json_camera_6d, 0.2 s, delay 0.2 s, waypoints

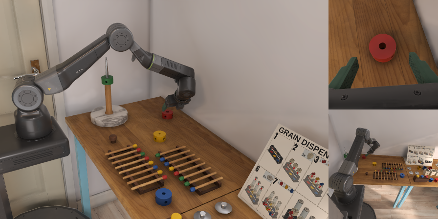R 39 -10 1669, -29 39 87, 92 -16 37, 82. Camera 800, 2 -90 -44
{"arm": {"position": [0.039, -0.010, 1.669], "rotation": [-0.281, -0.907, 0.312, 0.915, -0.156, 0.371], "gripper": 0.082}}

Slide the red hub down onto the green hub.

{"arm": {"position": [0.028, 0.008, 1.700], "rotation": [-0.292, -0.904, 0.312, 0.909, -0.162, 0.384], "gripper": 0.082}}
